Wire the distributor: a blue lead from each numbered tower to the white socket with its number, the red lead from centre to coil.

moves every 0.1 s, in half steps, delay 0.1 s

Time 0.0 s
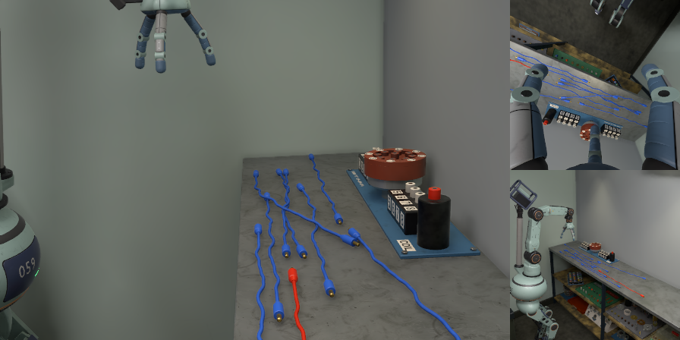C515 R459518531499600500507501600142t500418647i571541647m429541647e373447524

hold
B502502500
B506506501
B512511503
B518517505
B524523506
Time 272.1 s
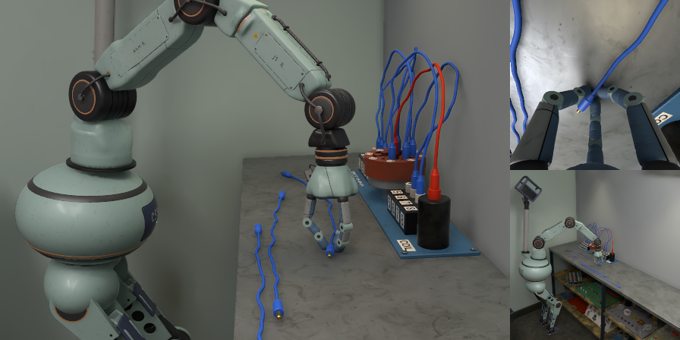C515 R531604507499599490599500487015t500484647i510506646m484510647e476490556

Ri496497500
Ri496497500
Ri496497500
Ri496497500
Ri496497500
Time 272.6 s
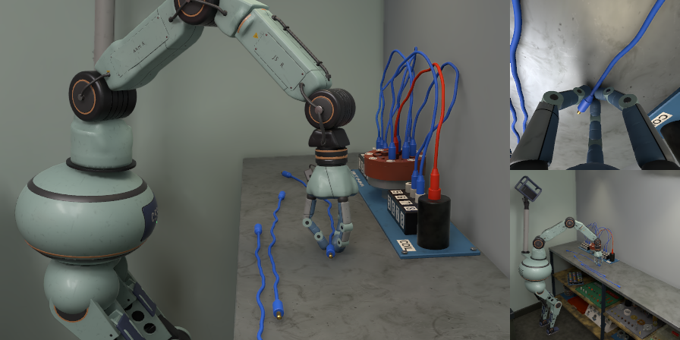C515 R531604507499599490599500487012t500484647i506504647m485510647e476490556

Ri495497500
Rt500502499i498499499m502498499
Rt500516492i482490487m519488489
Rt500528483i469482470m533481475
Rt500535475i462477455m536478464
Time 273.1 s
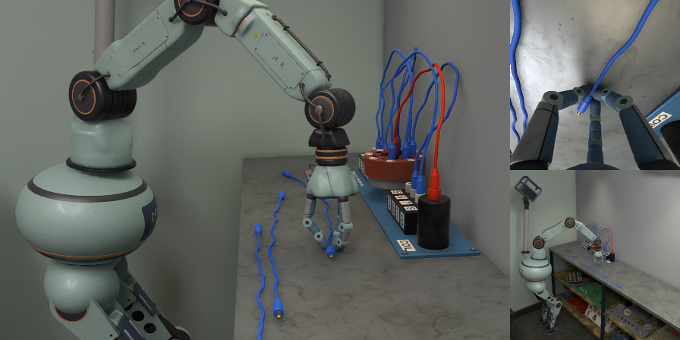C515 R531604507499599490599500487003t500485646i503503647m492505644e476490556

Rm531481468
Rm530482469
hold
hold
R499496498
R499486498
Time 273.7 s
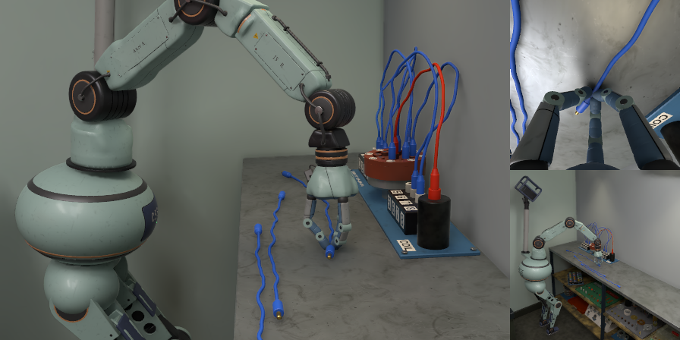C515 R531604507499599490599500487000t500486646i503503646m495504642e476490556

R500470500499502498500t500532478i464478460m528483473
R502460503498504497500t500527483i468481469m523486480
R506456505494508492500t500521488i474484477m517489487
R512460506492514486500t500517491i479487483m512492492
R516468508490522480500
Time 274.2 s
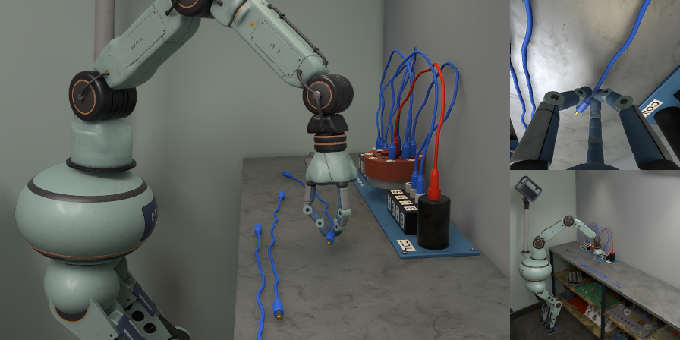C515 R532595508503599486598495483001t500486646i503503647m494504642e472483559

R520476510487526474500
R521480511488526471500
R520482512492524471500
R521482511494524469500
R521482511495524468500
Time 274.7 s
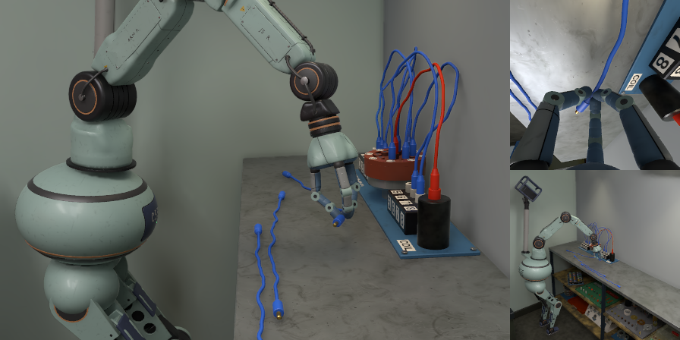C515 R538589510522594474587469463001t500486646i503503647m494504643e468475565

R521482511499524466500
R523482510502524463500
R523480510503522462500
R523482510506522462500
R523482510509522463500
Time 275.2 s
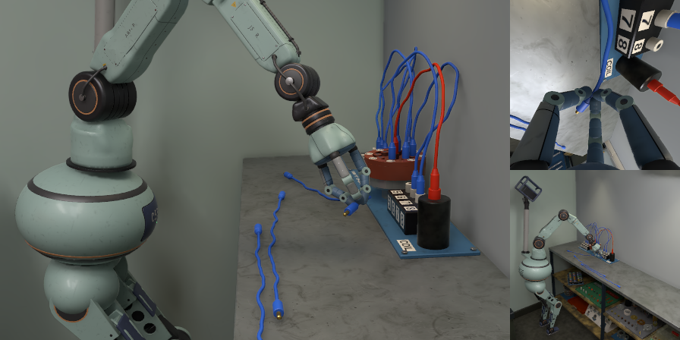C515 R545584513545583466562444446001t500486646i503503647m494504643e465471569

R523482510510520461500
R521482511515518461500
R521482511518516461500
R523482510519514460500
R523484510520514461500
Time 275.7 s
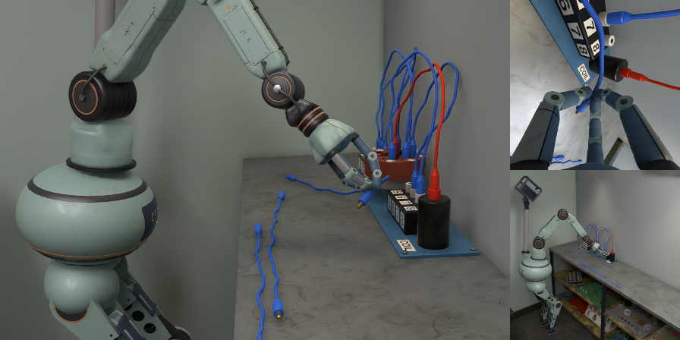C515 R552578515566566465528435429001t500486646i503503647m494504643e465470569

R523484510523512462500
R523482510525510460500
R523482510528508461500
R523484507529506459500
R523484507530504461500
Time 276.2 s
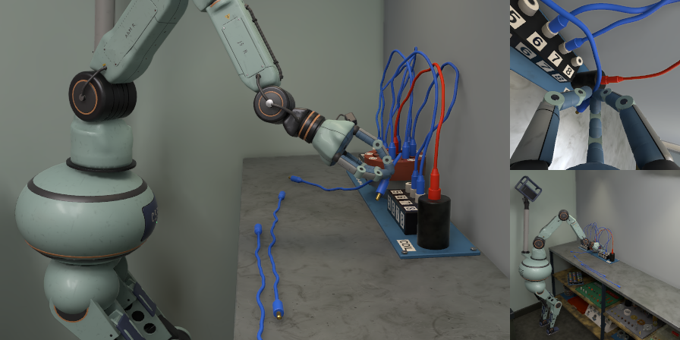C515 R559573518584546470498449414001t500486646i503503647m494504643e467473566

R523482507532502463500t500519490i477486481m515491490
R522484508532500463500t500518490i478486482m514491490
R522486508532498463500t500517491i479487483m513492491
R525490506531496465500t500519490i477486481m515491490
R529494505529494469500t500518490i478486482m514491490
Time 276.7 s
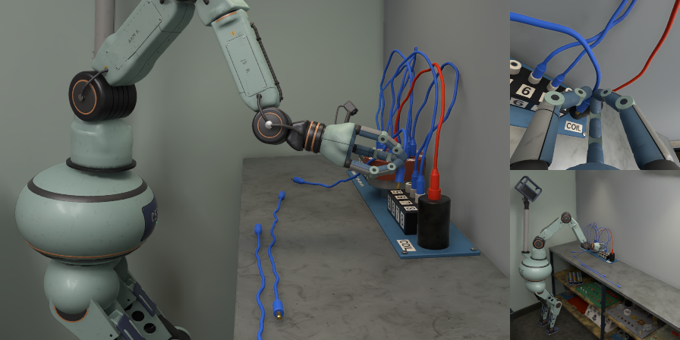C515 R566568520596521480484480403001t500486646i503503647m494504643e472481561

R534504504523494477500t500517491i479487483m513492491
R536514500513496485500
R532522498507498492500
R526524497
R516518498
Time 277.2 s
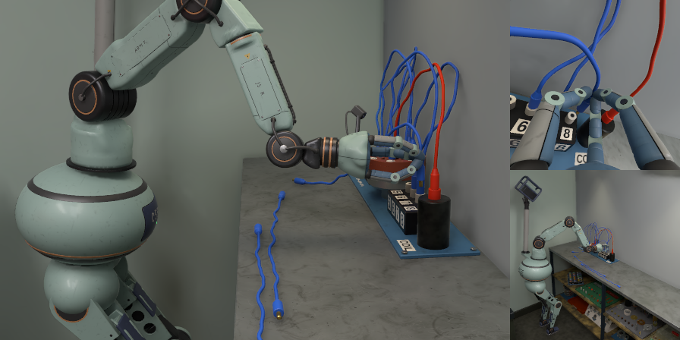C515 R575570521599509485486497401001t500486646i503503647m494504643e478491558

R507512499
R502506499
hold
hold
hold
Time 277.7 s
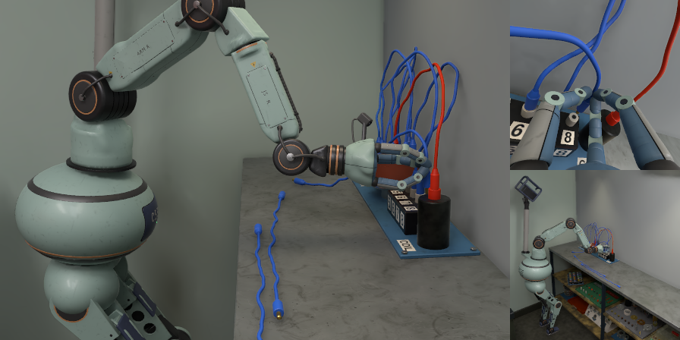C515 R577573520599509485485496401001t500486646i503503647m494504643e479493557

hold
R497502502502500503500
R494506505504500505500
R494508502
R502510499
R505512496
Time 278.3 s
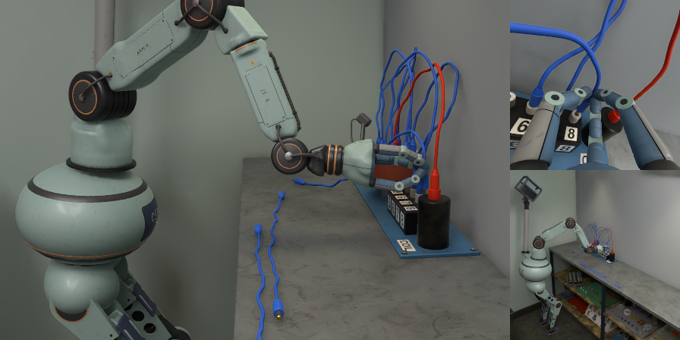C515 R576574521598511485485498401001t500486646i503503647m494504643e479493557

R508512497
R503512498
R500512500
R498514501
R500514500t500521488i475485478m516489487
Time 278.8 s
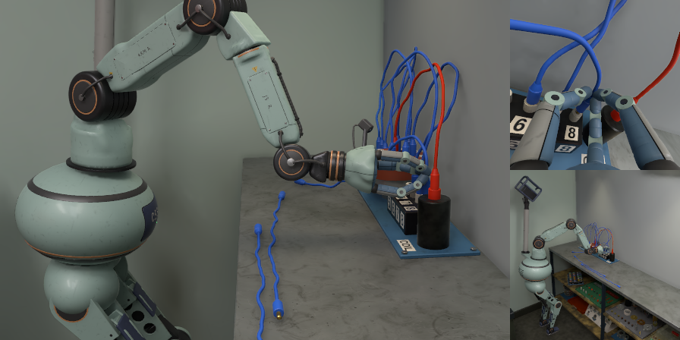C515 R576577520598511485485498401001t500486646i503503647m494504643e480495557

R500510500t500524486i471482474m520487484
Rt500527483i468481469m523485480
Rt500530480i465479463m526484475
Rt500532477i463477458m529482471
Rt500534475i461477455m530481469
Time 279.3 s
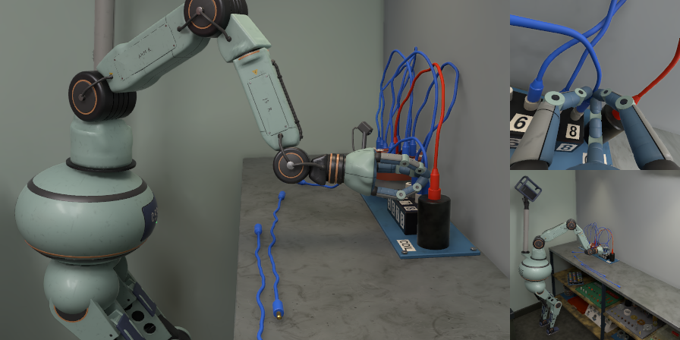C515 R576578520598510485485498401000t500487646i503503647m495504642e481496556

hold
hold
R500520500
R500534500500500503500
R500546500
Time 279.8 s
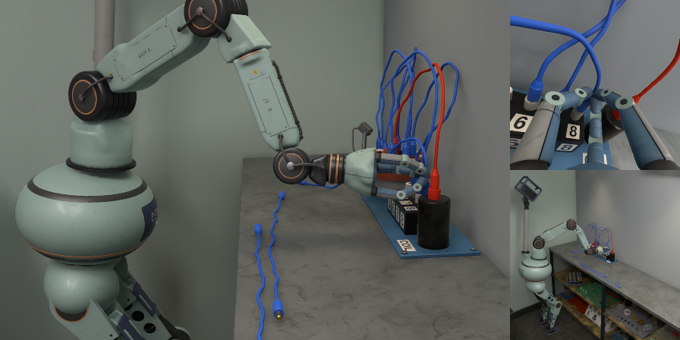C515 R576579520598510485486498401000t500487646i503503647m495504642e481497556

R500548500
R499548498502500506500
R499544498
R499526498
R499508498
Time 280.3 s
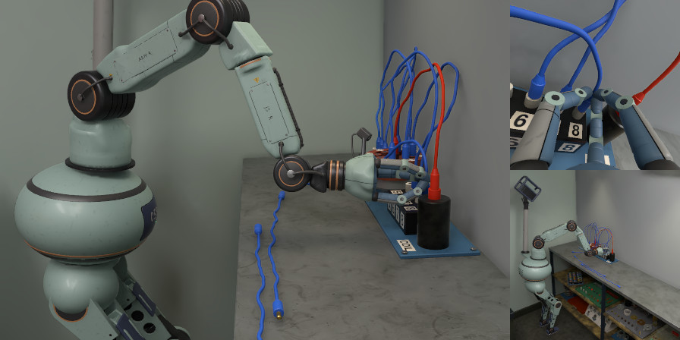C515 R577580521599508486486498401000t500487646i504503647m496505642e482499556

R499504498
hold
hold
R499504498t500533476i462477456
R499500498t500525483i471482470m522486480
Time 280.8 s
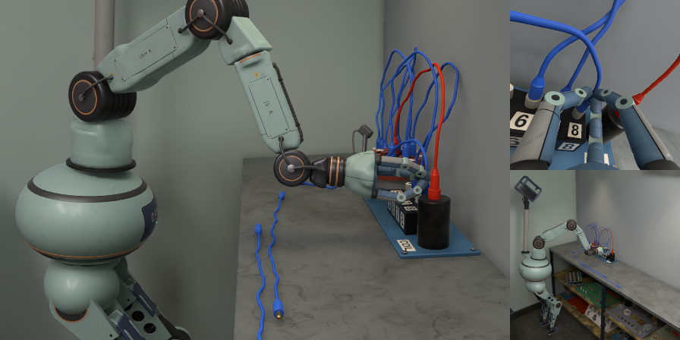C515 R577579521598511486486498401000t500487646i503503647m495504642e481497556

Rt500508495i494495491m504496497
R497500500t500495500i512506499m489505504
R490500500t500493501i515508500m487506505
R480498503t500492501i516507501
R465492510501500502500t500496501i508504502
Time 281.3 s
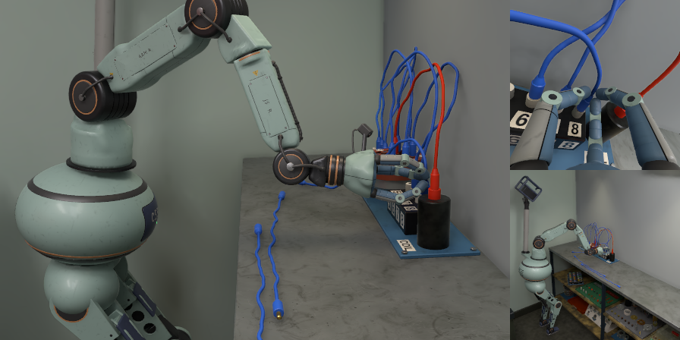C515 R575579521598512485486498401018t500481646i514508645m486509646e480495556

R452490517505502506500t500499500i502501501m498501500
R449490529510504513500t500501500
R452492545514506522500
R460496562521508530500
R462498575527510535500
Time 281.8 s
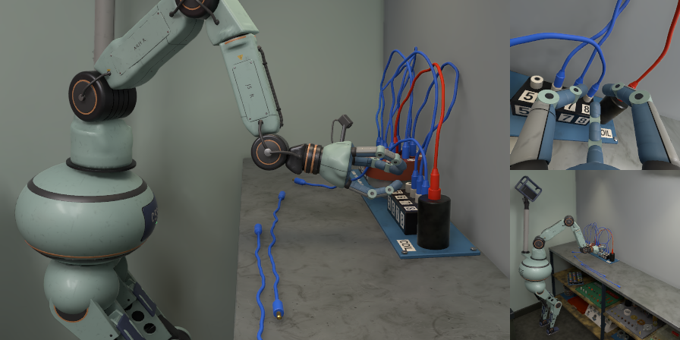C515 R563577529595525483482505402025t500479647i518511647m482510646e473480564

R464500581527512535500
R466500583527512535500
R464502584527512535500
R466502583525514536500
R466500583524514534500
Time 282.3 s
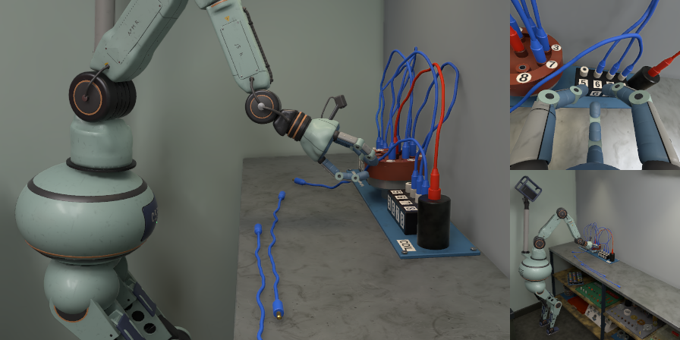C515 R553578551580557484466521408025t500479647i518510647m482510646e463465581

R466500583525514532500
R468502579523514530500
R471502576522514531500
R469502577523514533500
R466502583523516533500
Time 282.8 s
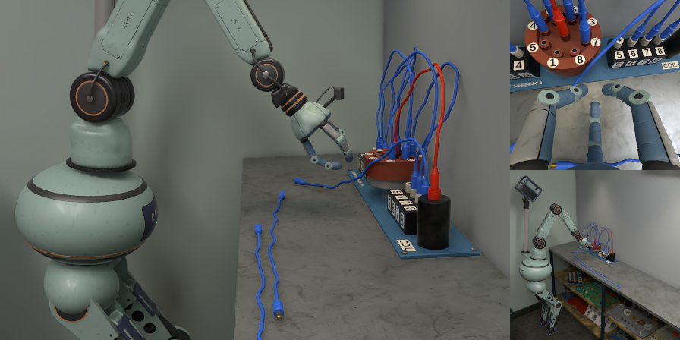C515 R544579573559580489447528420025t500480647i518510647m482510646e455458591

R467502584523516536500
R468504586521516537500
R468504586520516538500
R467504584520516538500
R469504580518516539500
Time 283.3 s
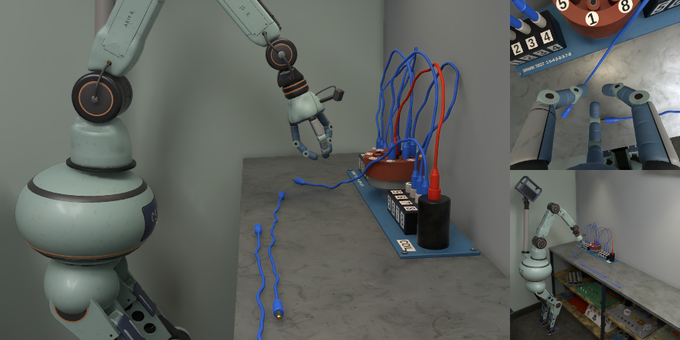C515 R534580596528596500427521435025t500480647i518510647m482510646e454458597

R469506580518516542500
R473512569514514537500
R481518553511510530500
R486528537507508522500
R492534522504504515500
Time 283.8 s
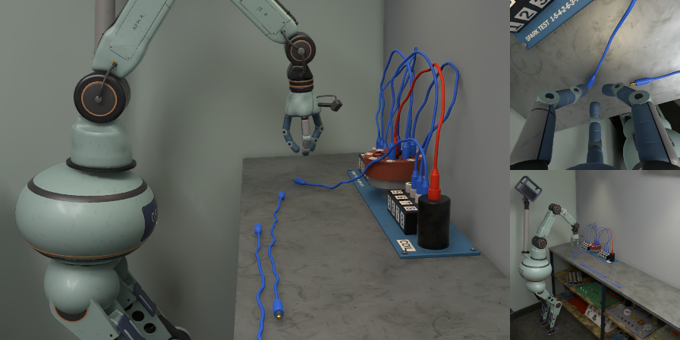C515 R526583614497599510415503447025t500480647i518510647m482510646e463464601

R496528511503502508500
R500518503
R500510500500500500500
hold
hold
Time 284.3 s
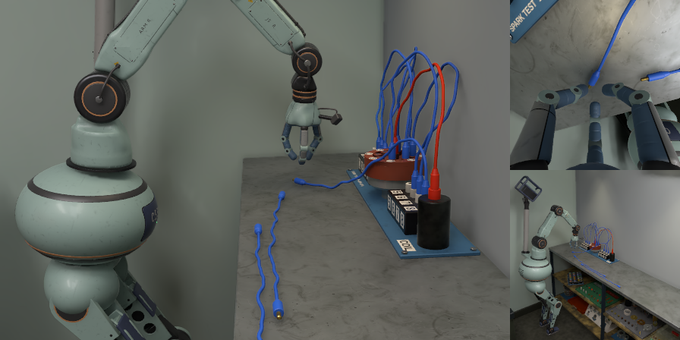C515 R525588617492599512414500448025t500480647i518510647m482510646e466466602

hold
R502508496500498500500
R504520492500496500500
R506538488500492500500
R506550485500490500500
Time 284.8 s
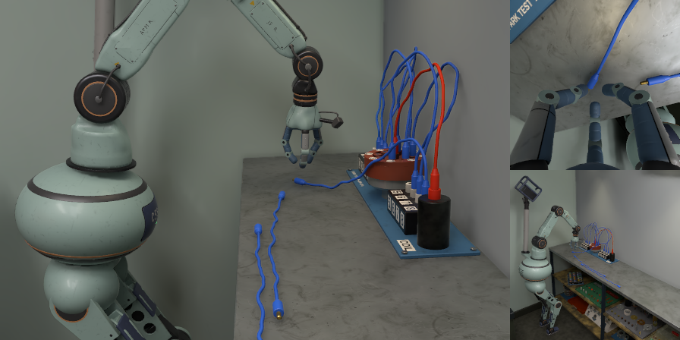C515 R525593615492599512416500446025t500480647i518510647m482510646e469469601

R506550488499492498500
R504542492499494498500
R500536497
R500528500
R498518501
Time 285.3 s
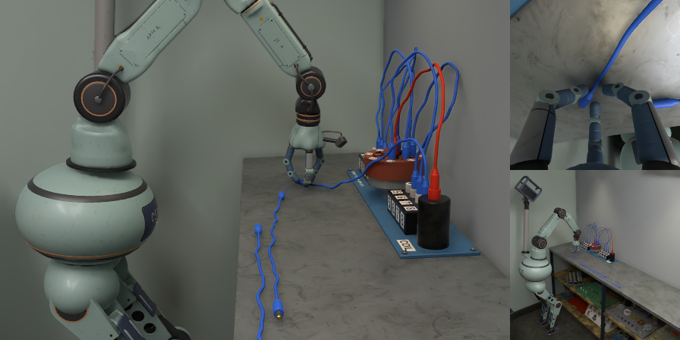C515 R526604613492599511419500442025t500480647i518510647m482510646e475475601

R500510500
hold
hold
Rt500505500i499499502m504498500
hold
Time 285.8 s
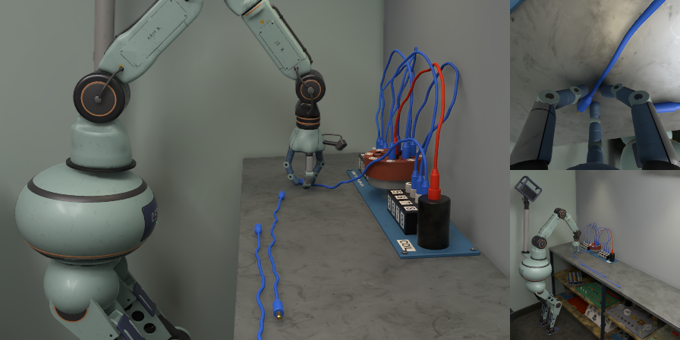C515 R526604613492599511419500442022t500481647i515510645m483510647e475475601

Rt500505500i499499501m504498500
Rt500505500i498498501m504497500
Rt500505500i498498501m500499500
Rt500501500
Ri497498501
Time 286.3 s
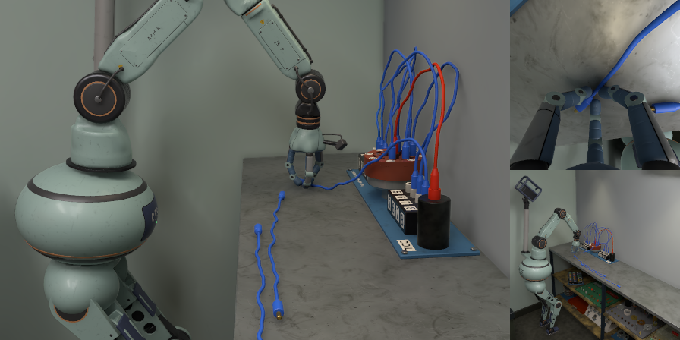C515 R526604613493599511419500442013t500486647i512507646m486509647e475475601

Ri497498501
Ri497498501
Ri496498501
Ri496498501
Ri496497500
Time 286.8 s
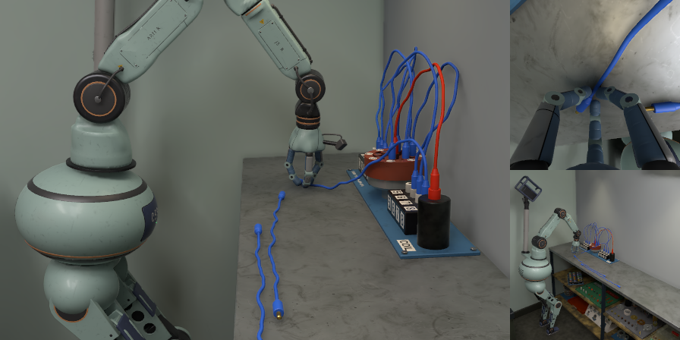C515 R526604613492599511419500442011t500485647i507504647m485509647e475475601

Rt500502499i499499499m502499499
Rt500516492i484490488m518489489
Rt500528483i470482472m532481475
Rt500535474i463478458m536478464
Rm529482470
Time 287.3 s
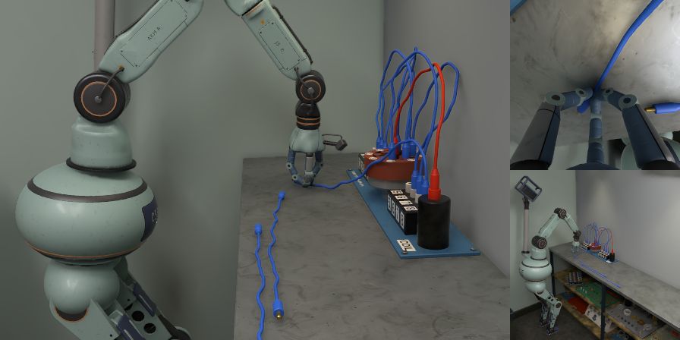C515 R526604613492599511419500442000t500488646i505504646m496504641e476475601

Rt500533475m528482471
hold
hold
R497496500
R497488500
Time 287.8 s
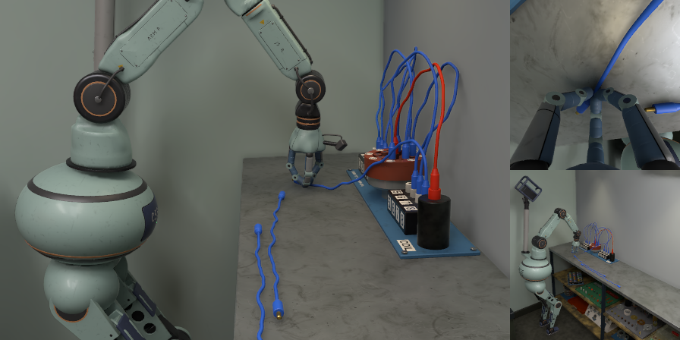C515 R526604613492599511419500442000t500488646i505504646m496504641e475475601

R500472500t500531478i465478463m526483474
R503458498501496494500t500526483i470481471m521486481
R509444488499490486500t500501500i499498500m493502505
R514436479496484475500t500507497i491494495m501498501
R519434472493478465500t500513493i484490488m508494495
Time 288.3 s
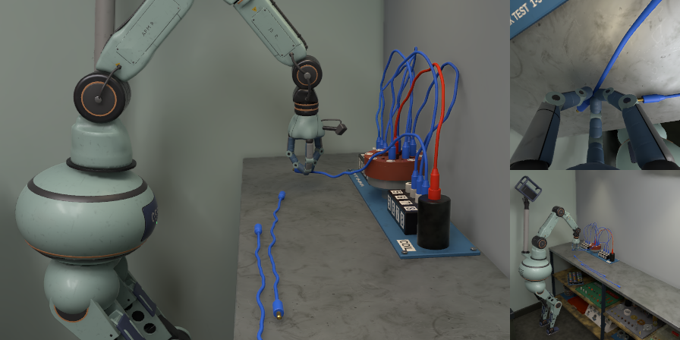C515 R528592611502600509423508436003t500486647i505505646m494505643e467467600

R523438467491474459500t500518490i480487484m515491490
R524442463488472456500
R526446462484472454500
R526450462483474455500
R527454463481476456500
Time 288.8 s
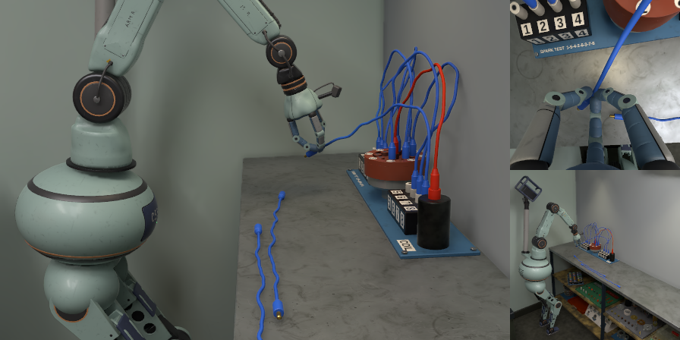C515 R536576601540592503449524417001t500487647i505504646m495504643e450456597

R526460465481478459500
R524464466482480461500
R526468465480482462500
R526470462480484462500
R526472462478486462500
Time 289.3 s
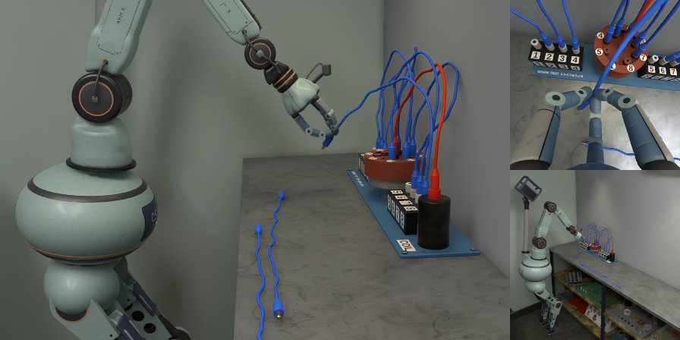C515 R544566591570571498475522406001t500487647i505504646m495504643e445453595

R524476466479488463500t500521488i476485481m517489487
R524480469481490466500t500519489i478486483m515490489
R522482470483490468500
R522486470483492468500t500517491i480488485m513492491
R522488470484494467500t500519489i478487483m515491489
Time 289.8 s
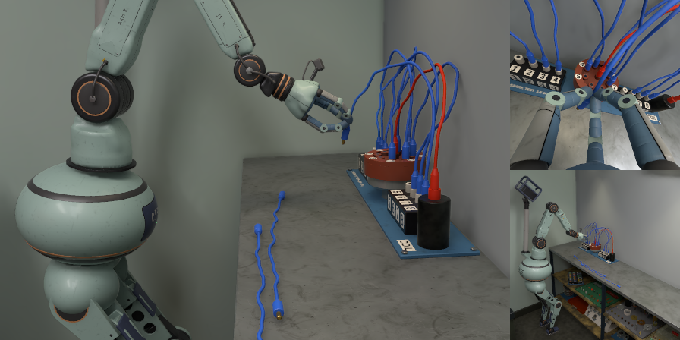C515 R550560583589545496490509401001t500487647i505504646m495503643e451456592

R523490472484494467500t500499500i501500501m497501504
R523492472484494467500
R525496473485494468500m498500504
R527502476487496474500t500502499m502499501
R532512485492498481500m504498500
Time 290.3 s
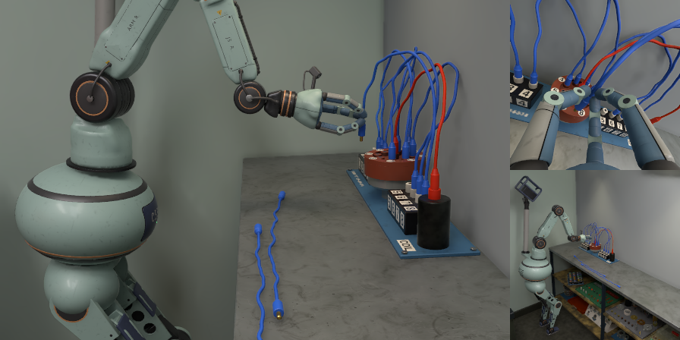C515 R557557575598518496497497400006t500484647i506505647m492504647e464465587

R535520490496500488500m505497499
R532524495498500494500m506497499
R524524499m507496499
R513520500t500504498i496497498m505497497
R506512501t500515493i483489488m518490487
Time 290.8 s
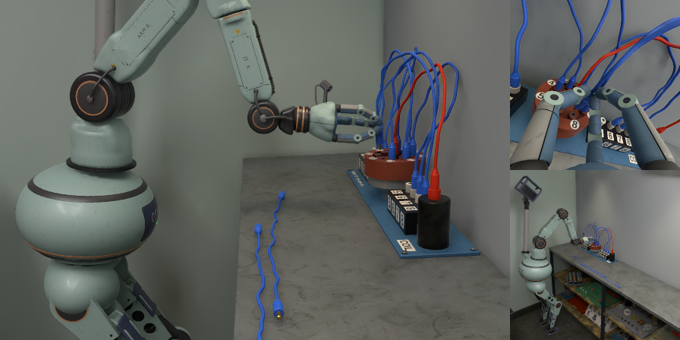C515 R565563574599513496497495400005t500483647i507504647m494503649e473473585

Rt500520490i476486483m524487481
R500502500m522487482
Rt500519490
Ri477487483m523486482
Rt500520489i476487482m523486481
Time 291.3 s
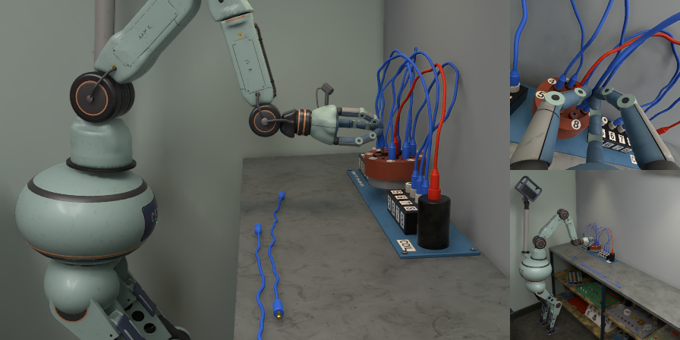C515 R565564574599513496497495400002t500485647i506503647m496503647e474474585

Ri475487481m524485480
Rt500521488i474486480m525485479
Rt500522488i474486479m526485478
Rt500523487i472485478m527484477
R503498500499500506500t500523486i472485476m527483475
R503498500499500511500
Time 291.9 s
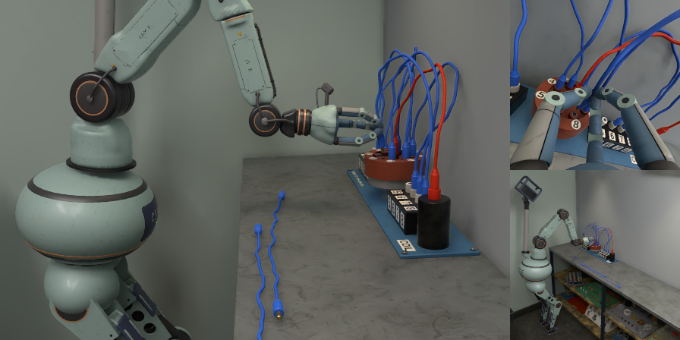C515 R565564574599514496497495400001t500486647i506503647m496503647e473473585

R503498500497500515500
R504498499498500517500
R503498500500500513500
R502500499501500507500
R500500500500500503500
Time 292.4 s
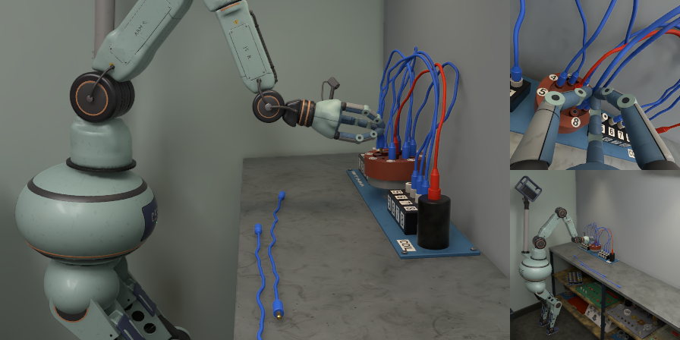C515 R566564574597526496498494400001t500486647i506503647m496503647e469469586

hold
hold
hold
hold
R497502500498500501500
R494506502
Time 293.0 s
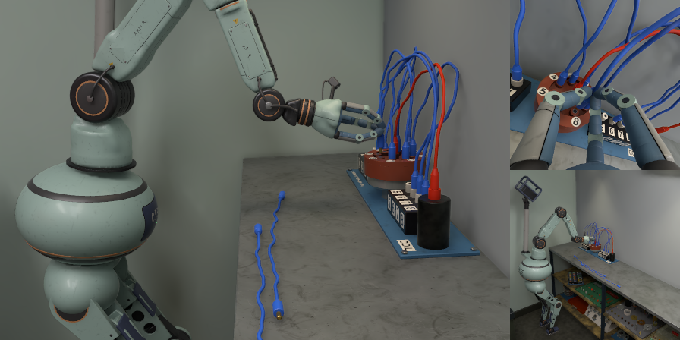C515 R566564574596526496498493400001t500486647i506503647m496503647e468469586

R496508501
R502510499
R506512498t500518491i478488484m521487483
R506512498
R502510499
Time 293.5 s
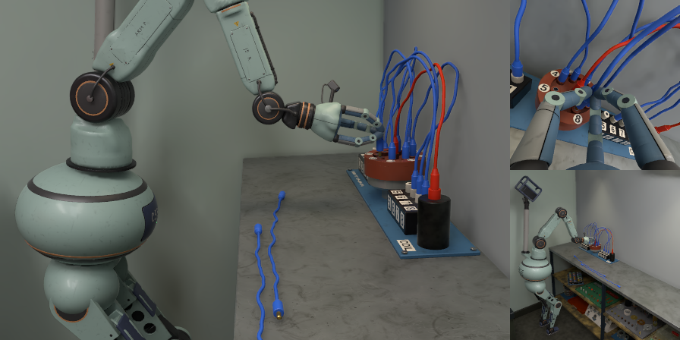C515 R566566574596526496498493400001t500486647i506503647m496503647e470471586

R500512500t500518490
R500514500t500520489i475486481m524485480
R498516501t500523486i472484476m527483475
Rt500526483i468482471m531481470
R500508500500500503500t500529480i465481466m534479465
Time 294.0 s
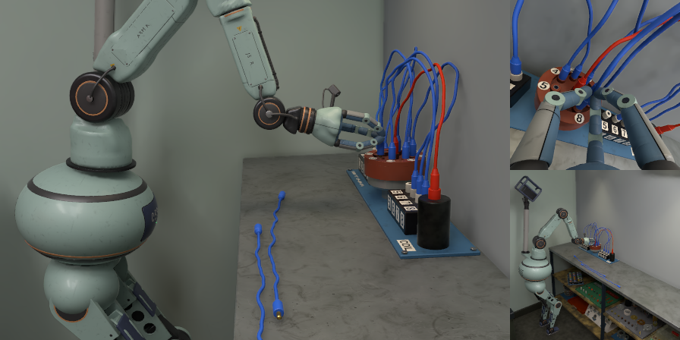C515 R566568574597526496498493400001t500486647i506503647m496503647e472472585

Rt500532477i462479461m536478460
Rt500534475i460478456m538477455
R500510500
R500520500
R500534500
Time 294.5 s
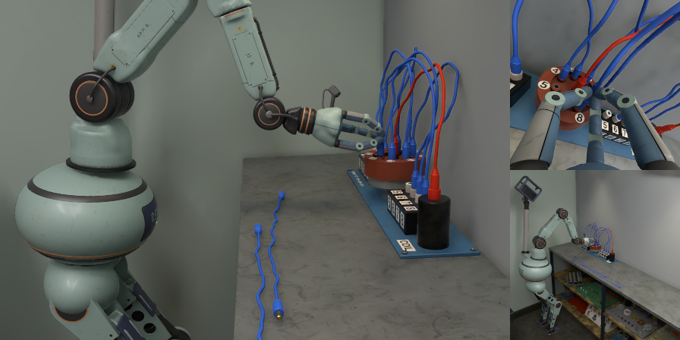C515 R566569574597526496498493400000t500487646i506503647m497503646e472473585

R500546500
R500548500
R502548499
R502542499
R502524499m537476457
